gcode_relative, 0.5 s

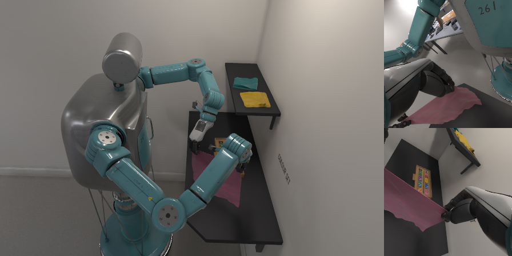R 533 -163 278, 0 -1 -100, 58 82 0, 0, tips 17 44 124, 22 52 126, 5 40 121. L 365 -65 278, 0 -1 -100, 47 88 -1, 0, tips 14 -43 124, 21 -53 125, 5 -52 125. Base. Camera 345 -793 961, 0 79 -61, 100 2 3

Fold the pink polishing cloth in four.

T1 G91 G1 X15.6 Y13.9 Z-2.5 A0.0 B0.1 C-0.4 S0.0
T2 G91 G1 X15.3 Y13.6 Z-1.0 A0.5 B-0.2 C1.3 S0.6
